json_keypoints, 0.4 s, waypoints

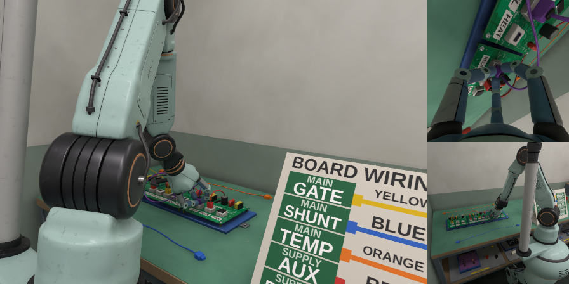R 397 186 50, 61 -1 -80, 80 1 61, 15, tips 0 -11 143, 17 5 144, -17 5 144. Base. Camera -265 -402 401, 77 61 -19, 63 -78 1
{"arm": {"points": [324.1, 187.2, 145.6, 382.9, 185.6, 39.6, 410.5, 185.9, 60.6], "thumb": [0.0, -11.1, 142.5], "index": [17.0, 5.2, 143.7], "middle": [-16.6, 4.9, 143.7]}, "base": [0.0, 0.0, 0.000]}

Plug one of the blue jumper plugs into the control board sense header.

{"arm": {"points": [312.4, 198.7, 231.1, 358.6, 199.8, 117.4, 401.1, 196.7, 146.2], "thumb": [0.0, -24.3, 146.5], "index": [21.0, 11.9, 146.2], "middle": [-20.3, 11.7, 145.9]}}
